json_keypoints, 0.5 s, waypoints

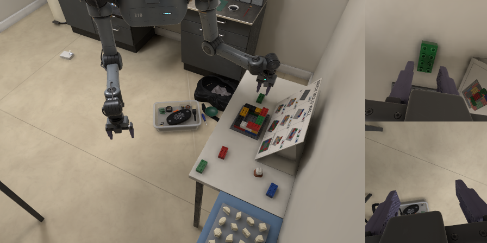R 469 -206 77, 0 0 -100, 0 -100 0, 94. L 232 569 71, 1 0 -100, 55 83 0, 40. Base. Camera 1285 37 1193, -62 5 -79, 9 100 -1
{"right": {"points": [468.6, -206.1, 197.2, 468.6, -149.0, 77.2, 468.6, -263.0, 77.2]}, "left": {"points": [231.2, 569.3, 191.5, 248.5, 594.1, 71.5, 215.1, 543.8, 71.4]}, "base": [0.0, 0.0, 0.000]}

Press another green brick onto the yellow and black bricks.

{"right": {"points": [468.9, -205.6, 198.1, 468.9, -148.6, 78.1, 468.9, -262.6, 78.1]}, "left": {"points": [233.6, 570.5, 155.5, 250.8, 595.8, 35.6, 217.1, 545.8, 35.4]}, "base": [0.3, -0.3, 0.000]}
